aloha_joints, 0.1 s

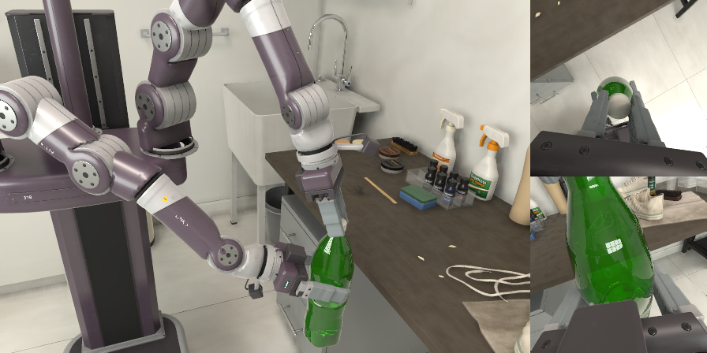R joints -56 78 34 18 -45 -28 35, 406 446 839, 23 92 -32, 97 -24 0, 82. L joints 33 24 5 117 -24 15 -141, 406 440 968, 22 27 -94, 77 -64 0, 30. Torso joints 696. Camera 922 102 1368, -83 31 -45, 34 94 3
[0.571, 0.418, 0.092, 2.047, -0.413, 0.266, -2.456, 0.32, -0.970, 1.362, 0.590, 0.321, -0.786, -0.485, 0.610, 0.87, 0.696]

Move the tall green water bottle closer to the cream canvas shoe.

[0.569, 0.414, 0.096, 2.048, -0.428, 0.261, -2.439, 0.21, -0.971, 1.360, 0.595, 0.317, -0.781, -0.484, 0.601, 0.78, 0.696]
